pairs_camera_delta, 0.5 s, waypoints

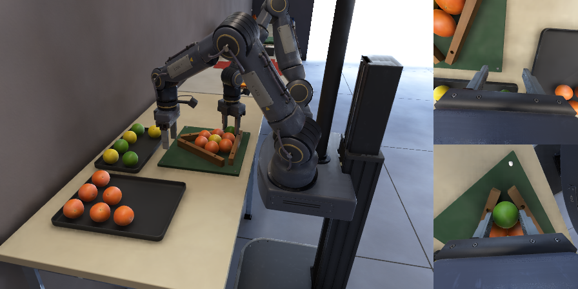R 59 -64 1334, -1 88 48, 74 33 -59, 53. L -162 -14 1107, -1 88 48, -22 46 -86, 68. Base. Camera 628, 1 -88 -48

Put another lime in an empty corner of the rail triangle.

R: position x=+0 y=+3 z=+1 grip=+15 | L: position x=+0 y=+0 z=+0 | base forward=+0 left=+0 turn_left=+0.0
